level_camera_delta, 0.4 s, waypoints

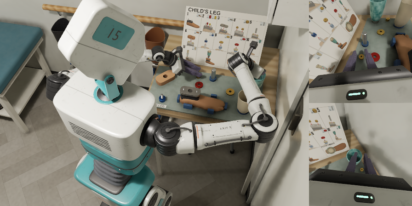R 398 1081 977, 55 70 45, 64 0 -77, 26. L 140 1231 1121, 78 63 7, 9 0 -100, 32. Base. Camera 1285, -6 80 60, 100 7 0

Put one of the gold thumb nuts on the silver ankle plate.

L500524499500500500500 B500500500
